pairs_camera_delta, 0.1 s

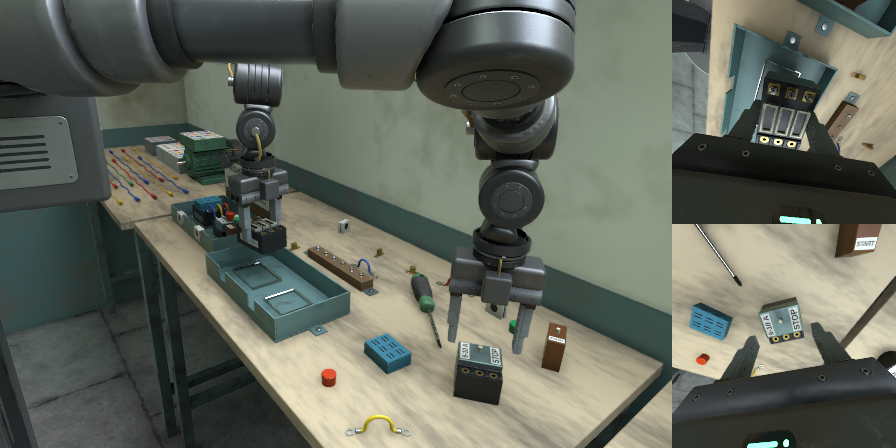R 204 155 618, -2 93 37, 96 12 -25, 74. L -152 13 916, -1 93 37, 72 -25 65, 59. Camera 1272, 2 -93 -36

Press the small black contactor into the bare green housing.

R: position x=+0 y=+0 z=+0 | L: position x=-10 y=+7 z=-7 rotation rx=-0.2 ry=+7.0 rz=+2.8 grip=-10
